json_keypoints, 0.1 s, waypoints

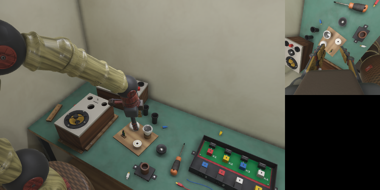R 494 -53 219, 28 9 -95, -80 -53 -28, 56. Base. Camera -30 -477 954, 61 45 -65, 59 -81 0
{"arm": {"points": [460.4, -63.4, 333.6, 524.6, -33.0, 229.8, 464.3, -73.2, 208.3]}, "base": [0.0, 0.0, 0.000]}

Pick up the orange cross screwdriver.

{"arm": {"points": [460.5, -104.6, 331.1, 521.6, -72.4, 225.9, 467.2, -121.2, 206.5]}, "base": [-0.1, -0.1, 0.000]}
